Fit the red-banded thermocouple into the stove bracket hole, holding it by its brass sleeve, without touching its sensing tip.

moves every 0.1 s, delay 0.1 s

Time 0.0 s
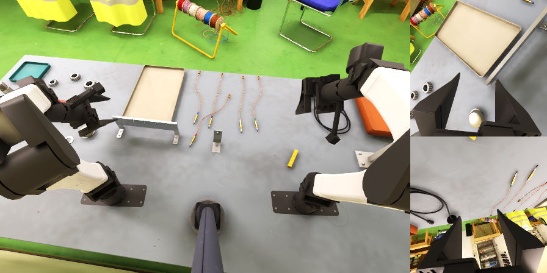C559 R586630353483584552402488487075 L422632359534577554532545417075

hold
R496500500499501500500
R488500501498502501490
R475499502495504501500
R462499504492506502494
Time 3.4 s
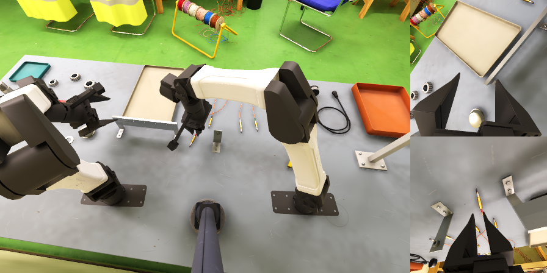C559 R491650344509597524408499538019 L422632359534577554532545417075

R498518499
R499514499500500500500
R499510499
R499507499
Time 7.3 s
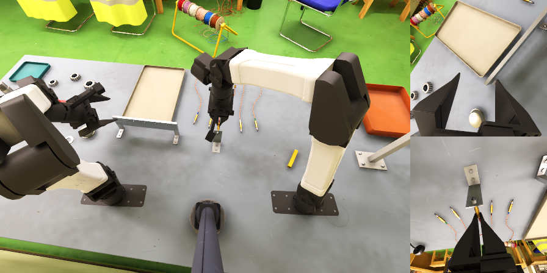C559 R512640348503597525401499514007 L422632359534577554532545417075

R500499500
hold
hold
hold
R500498499
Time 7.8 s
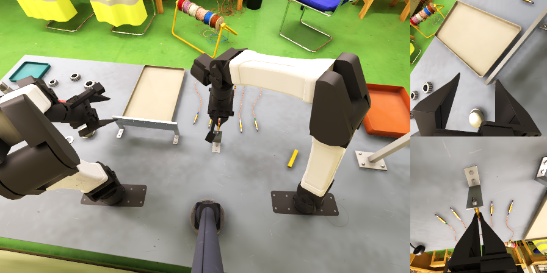C559 R512640347503597525401499513007 L422632359534577554532545417075

R499498495
R497500484496499501500
R496502471490497501500
R495503455483495501500
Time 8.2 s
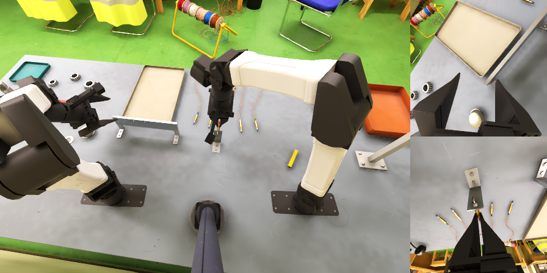C559 R512640346502597525401499514007 L422632359534577554532545417075

R494504439476493501500
R493503421469492501500
R493502405461491501500
R494501391455490501500
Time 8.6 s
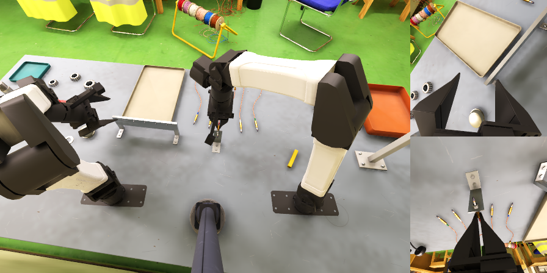C559 R511640343502598522401500512007 L422632359534577554532545417075

R495499380450489501500
R495498378451489501500
R495498378453489501500
R496498378454490500500
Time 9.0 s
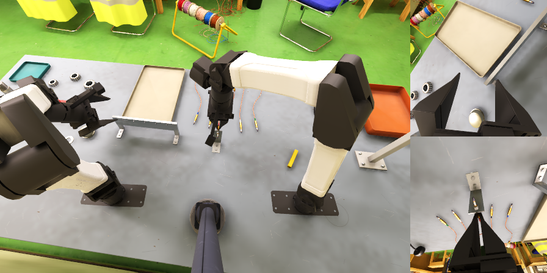C559 R511640342502597523401499510007 L422632359534577554532545417075

R497498377452492500500
R497498377449494500500
R497499377447494500500
R497499377444493501500
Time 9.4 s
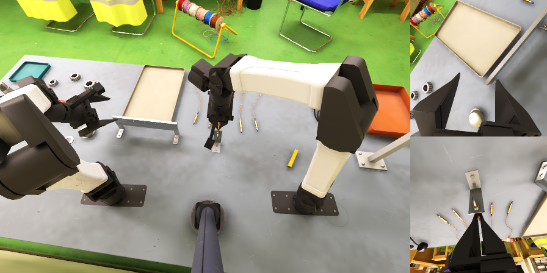C559 R511640342503596528401500512007 L422632359534577554532545417075

R497499378
R497499386447493501500
R497500395453493501500
R496502403457493502500
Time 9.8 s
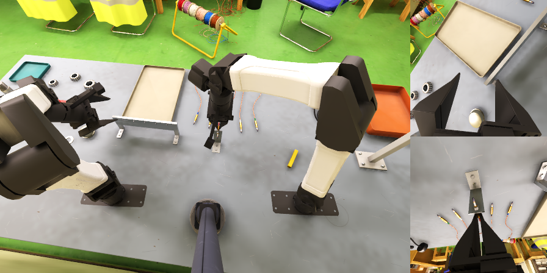C559 R511640343504596527401500512007 L422632359534577554532545417075

R495503413462493502500
R495504427467494502500
R495504442473495502500
R496503458480496503500
R496502472486498503500
R498501484491499503500
R500499495495501502500
R502497506499502502500
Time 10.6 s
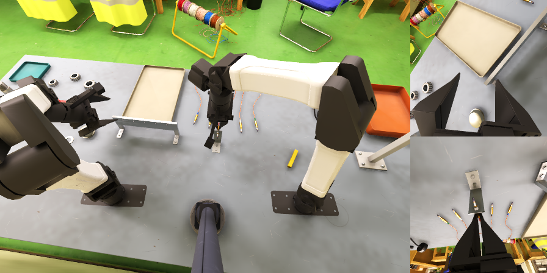C559 R512640344503596528401500513007 L422632359534577554532545417075

R502495515504503501500
R501495517505502501500
R501494517
R501494517506503501500
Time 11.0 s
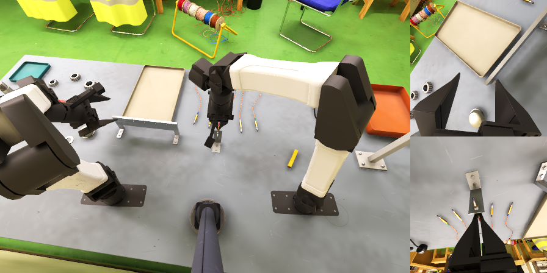C559 R512640345504596528401500514007 L422632359534577554532545417075

hold
hold
hold
hold
R500496510503501501500
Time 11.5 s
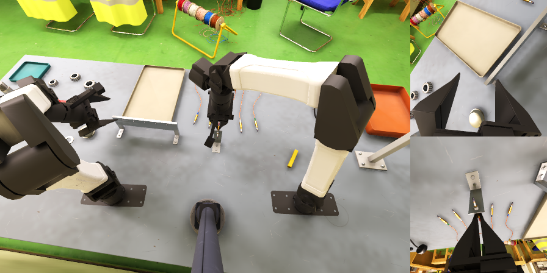C559 R512640345504596527401500514007 L422632359534577554532545417075

R499497503500500501517
R499497502
hold
hold
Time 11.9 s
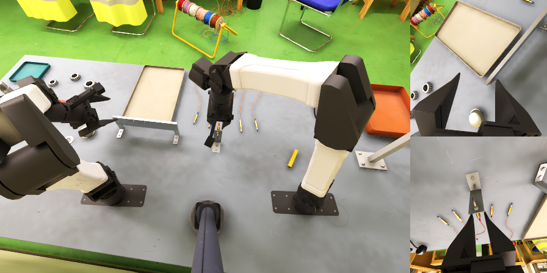C559 R512639344503596526401499514024 L422632359534577554532545417075

R500497504
R500493505
R500489507
R500481508
R501475509500500500500
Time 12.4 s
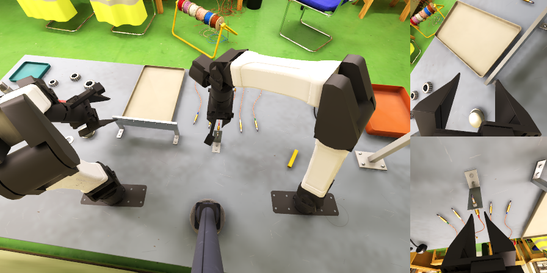C559 R512637346502596527401498514024 L422632359534577554532545417075

R502470511
R503468511
R502474509
R501483505
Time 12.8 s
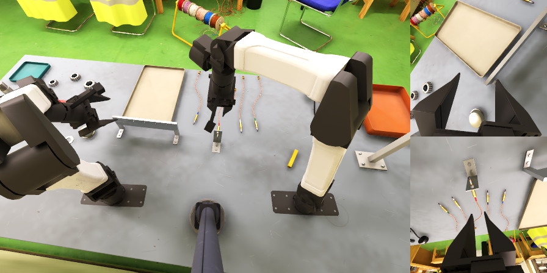C559 R512626350502596527401498514024 L422632359534577554532545417075

R501492502
hold
hold
R500500501
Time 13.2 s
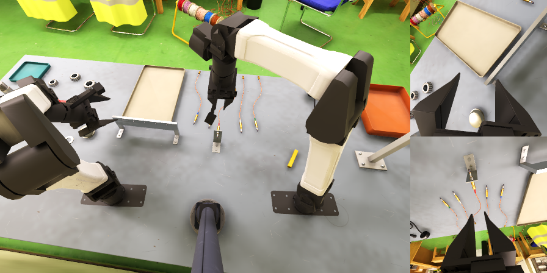C559 R512621351503596527401498514024 L422632359534577554532545417075

hold
hold
hold
hold
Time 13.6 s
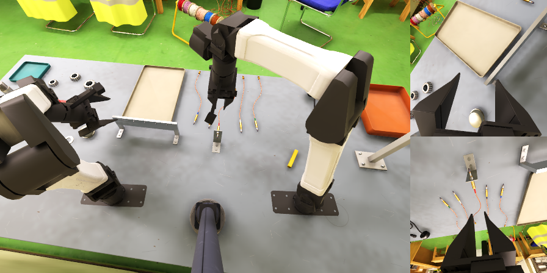C559 R512621351502596528401498515024 L422632359534577554532545417075

hold
hold
hold
hold
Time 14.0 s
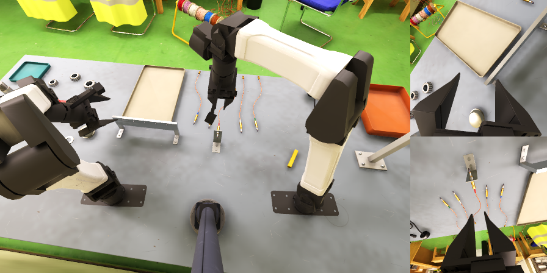C559 R512621351502596528401498515024 L422632359534577554532545417075

done
